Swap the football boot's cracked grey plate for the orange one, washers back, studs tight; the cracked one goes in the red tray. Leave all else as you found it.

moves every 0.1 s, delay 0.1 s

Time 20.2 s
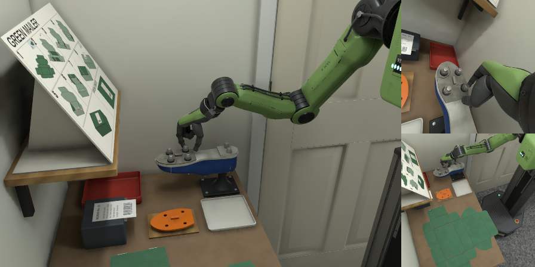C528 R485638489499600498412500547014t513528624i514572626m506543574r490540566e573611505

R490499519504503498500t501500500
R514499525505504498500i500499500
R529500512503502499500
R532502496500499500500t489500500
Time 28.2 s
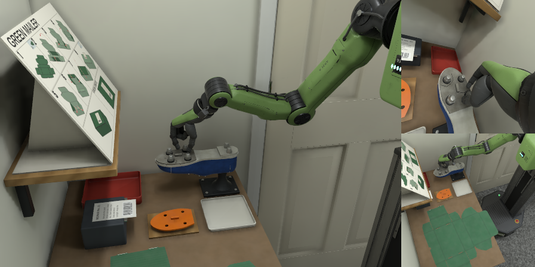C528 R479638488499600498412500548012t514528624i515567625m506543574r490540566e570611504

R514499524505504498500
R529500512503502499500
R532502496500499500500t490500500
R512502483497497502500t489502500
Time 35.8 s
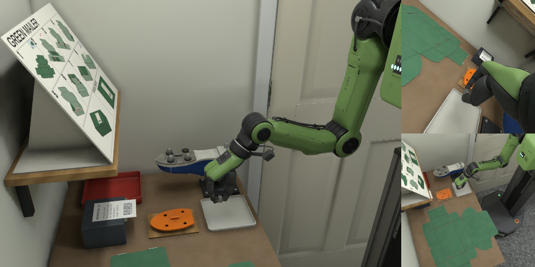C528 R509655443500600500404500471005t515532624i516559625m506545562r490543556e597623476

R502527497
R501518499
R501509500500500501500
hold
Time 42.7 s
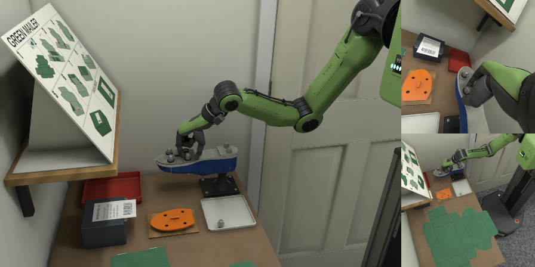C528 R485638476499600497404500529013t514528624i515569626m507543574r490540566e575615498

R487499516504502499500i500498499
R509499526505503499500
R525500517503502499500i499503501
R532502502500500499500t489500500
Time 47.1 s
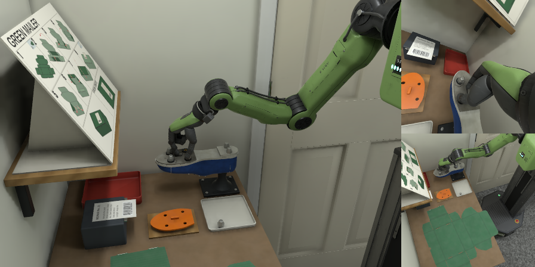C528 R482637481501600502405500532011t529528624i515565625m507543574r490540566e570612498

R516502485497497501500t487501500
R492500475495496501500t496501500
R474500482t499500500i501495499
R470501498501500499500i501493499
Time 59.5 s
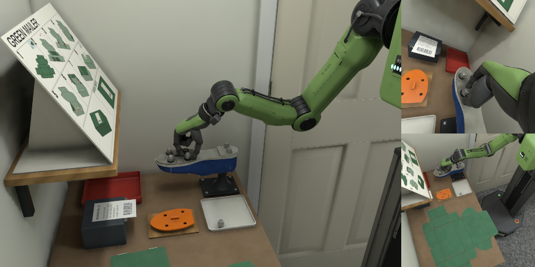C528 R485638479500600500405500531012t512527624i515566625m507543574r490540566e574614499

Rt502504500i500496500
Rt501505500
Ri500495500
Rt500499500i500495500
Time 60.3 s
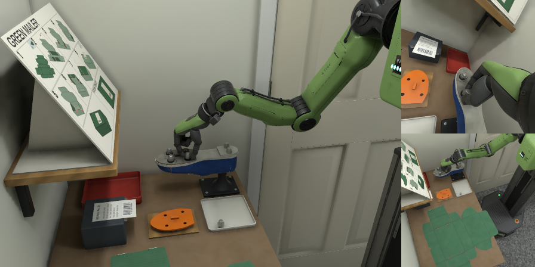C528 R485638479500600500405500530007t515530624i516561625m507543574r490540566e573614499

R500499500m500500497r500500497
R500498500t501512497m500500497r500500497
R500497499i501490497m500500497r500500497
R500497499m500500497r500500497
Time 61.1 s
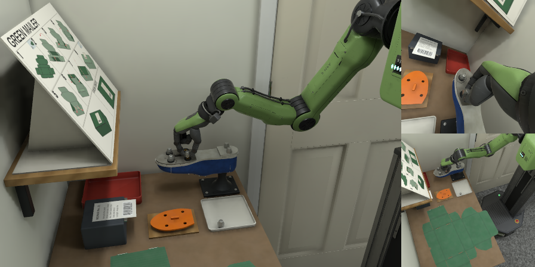C528 R485637479499600500405500530004t515532624i516560625m507544566r490541558e573613499

R500497500r500501499
R500490499500501500500
R503484497m500501498r500501499
R512485484500495499500
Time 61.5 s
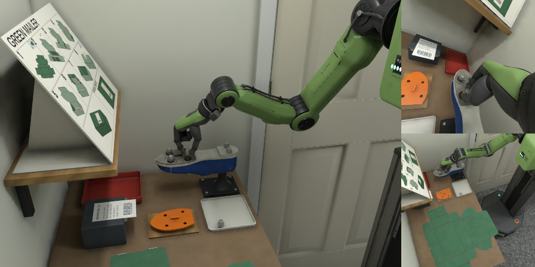C528 R485634478499600500405499531004t515532624i516560625m507544564r490542557e572613499

R520490471500488499500
R525497465500484500500
R526503463500482500500
R526510464500481500500
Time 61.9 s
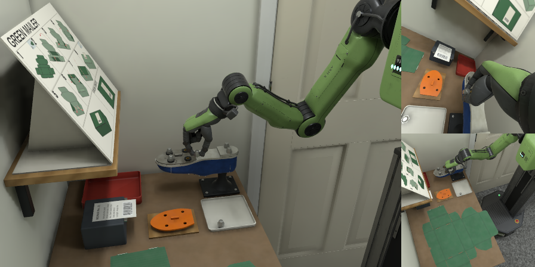C528 R494630467500600500401500514005t514532624i516560625m507545562r490542556e575616494

R526518466500482500500
R526530471500484500500
R524539476500486500500
R522545480500489500500
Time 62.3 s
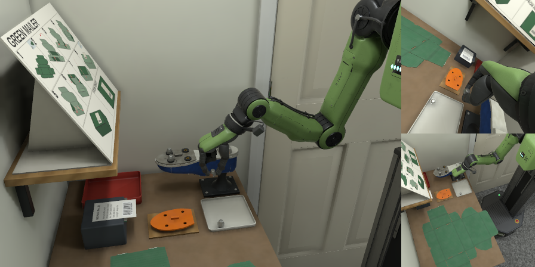C528 R504640454500600500401500488005t514532624i516560625m507545562r490542556e588621485

R519546482499491500500
R513543488500494500500
R506537494500496500500
R502527497
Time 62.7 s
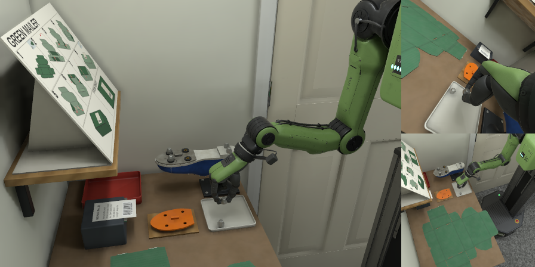C528 R511659448500600500403500476005t514532624i516560625m507545562r490542556e601623481

R501518499
R501508500
R500502500
hold
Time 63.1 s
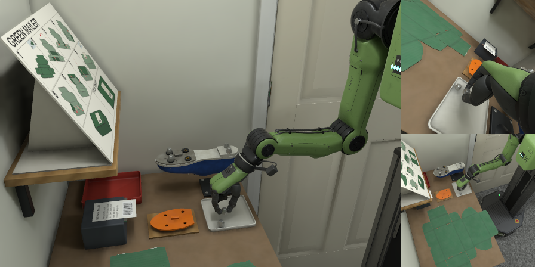C528 R512666448500600500403500475005t514532624i516560625m507545562r490542556e603623480

hold
hold
R500505500
R499511500499501500500
R499513500
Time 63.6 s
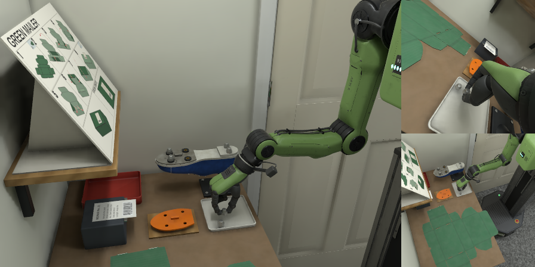C528 R512667448500600500403500475005t514532624i516560625m507545562r490542556e603623480

R499512500
R500509500
R500505500
hold
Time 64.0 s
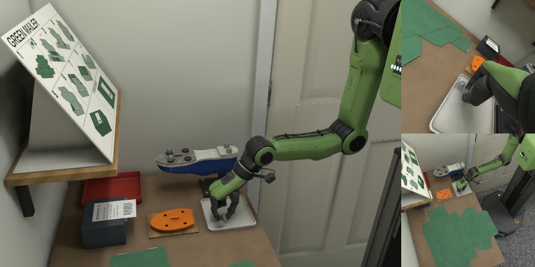C528 R511672447500600499403500476005t514532624i516560625m507545562r490542556e603623480

hold
R500500500
hold
Rt502508498i501493498r500501500
Rt500503499i500498499r500501500
Rt500499500i500501500r500499500
Rt500498500i500502500r500499500
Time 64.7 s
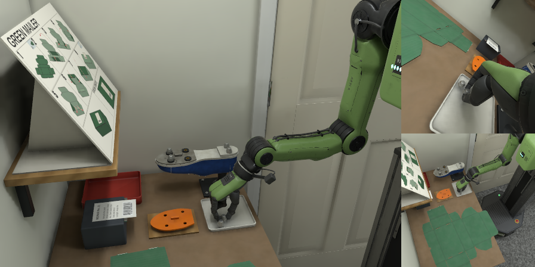C528 R511672448500600499403500476005t515532624i516561625m507545562r490543556e603623480

Rt500497500i500503500
Ri500502500
Rt500498500m500500502r500500502
Ri500501500m500499506r500499505
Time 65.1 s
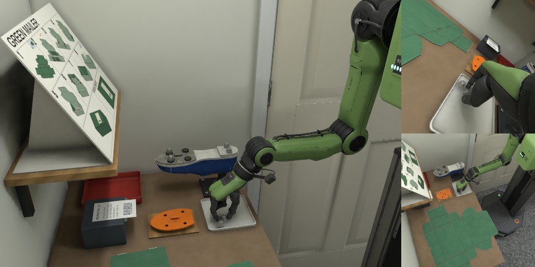C528 R511672448500600499403500476010t514529624i516564625m507545562r490542556e603623480

Rt501499500i500501500m499499509r500498506
R500496500i500501500r500498506
R500491500m499501504r500499505
R500485500m500500502
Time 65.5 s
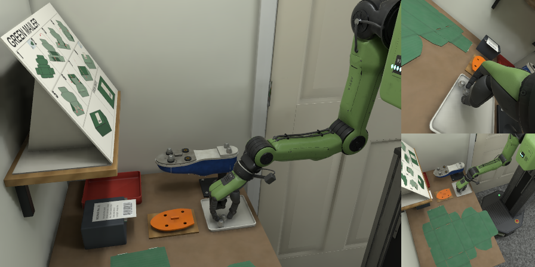C528 R511671448500600499403500476011t515528624i516565625m506543571r490540562e603623480

R500480500i499500500m500500502
R500478500m500500502
R499477500500500500500
R494468502501501500500
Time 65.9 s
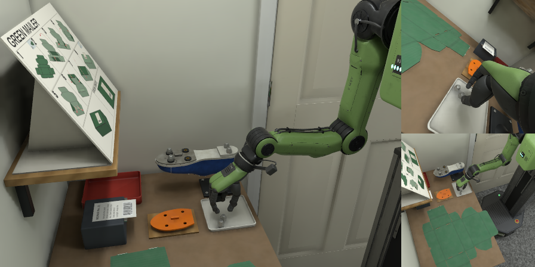C528 R511664448500600499403499476011t515528624i515566625m506543573r490540565e603623481

R488459505501502500500
R480456509502503500500
R473458513503504500500
R469460516504505500500
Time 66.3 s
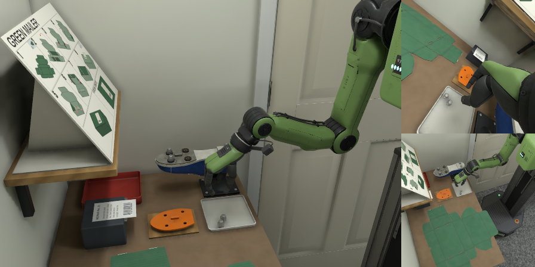C528 R506648450499600501402499479012t515528624i515566625m506543574r490540565e595623481

R468464520505506500500
R467473527505508500500
R466483533505510500500
R466491538505511500500
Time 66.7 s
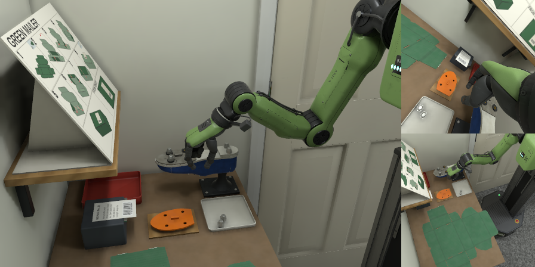C528 R493633458499600508401500488012t515528624i515566625m506543574r490540565e577618485

R467495541505512501500
R467497542504512501500
R468500541504511500500
R474508534503508500500
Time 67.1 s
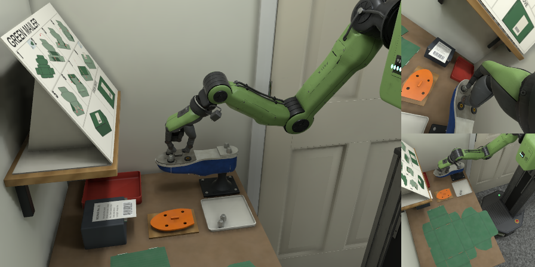C528 R478630475501599514400500506012t515528624i515566625m506543574r490540565e565611493

R482517525502505500500
R491519513
R498515506501499501500
R503509506
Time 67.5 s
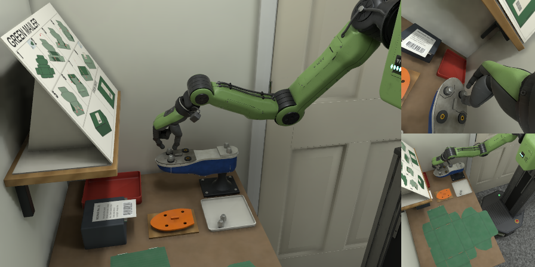C528 R469636486503599517401501514012t515528624i515566625m506543574r490540565e560607496

R505503508502500500500
R504500506
hold
R500500500
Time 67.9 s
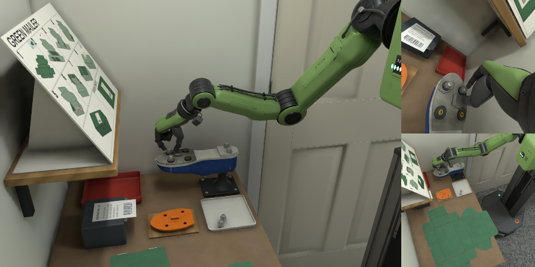C528 R471638489503598519401500513012t515528624i515566625m506543574r490540565e562608498

hold
R501500500
R510500498
R516500495
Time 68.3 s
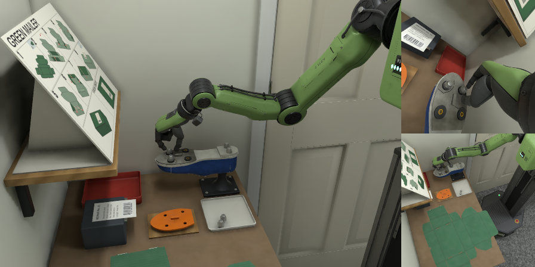C528 R471638489503598519401500513012t515528624i515566625m506543574r490540565e562608498

R504500485497499501500
R487500477496498501500
R474500484497498500500i502491499
R472500502500500500500
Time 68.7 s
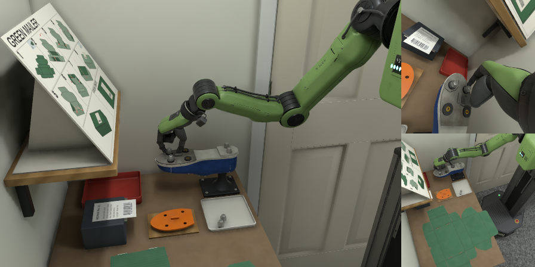C528 R472638484502599515401500512014t512528624i514570626m506544574r490540565e563609496

R489501518503502500500t506500501i500499500
R510500526505502499500t502504500
R526501516t495506499
R529502500500500500500
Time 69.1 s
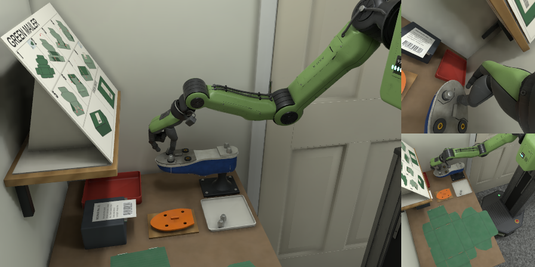C528 R467638488503598518401501513015t526524625i515565625m506544574r490540565e559607497

R511501482496499501500t495503499
R488500474495497501500t498500500
R473500482t499499500
R471499501501499499500i501494499
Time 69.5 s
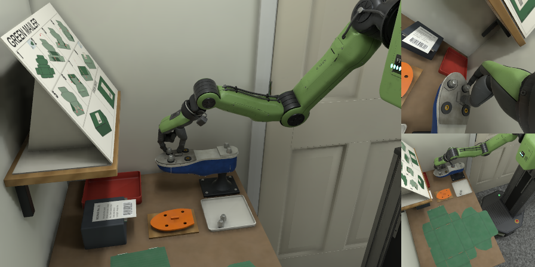C528 R472638485502599515401500512013t513529624i514571626m506544574r490540565e563609496

R488500518503502499500t505499501i500498500
R510500526504503500500t503504500i500499500
R526502516t496506499i500501500
R529503500500500500500t491505499
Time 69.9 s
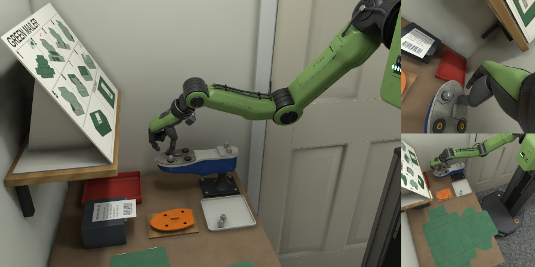C528 R467637488503598518401500514015t525524625i515565626m506544574r490540565e559607497

R510501483497498500500t496502499
R488500474496497500500t498500500i500498500
R473500482t499499500i501492499
R471500501500500500500i501493499
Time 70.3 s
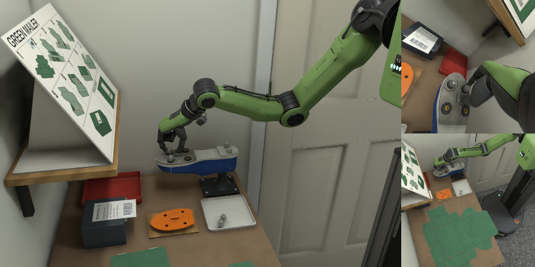C528 R472638485502599515401500512013t513529624i514571626m506544574r490540565e563609496

R489500519503502500500t505499501i500498500
R511500527505502500500t501501500
R527501516i500501500
R530503500500500499500t490500501
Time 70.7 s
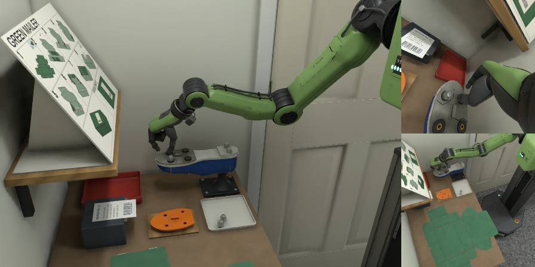C528 R467637487502598518401500513012t528527624i515565626m506544574r490540565e559607497

R511502484497498500500t493502500
R488500475496497500500t497501500
R473500483i501493499
R471499500500500500500i501493499
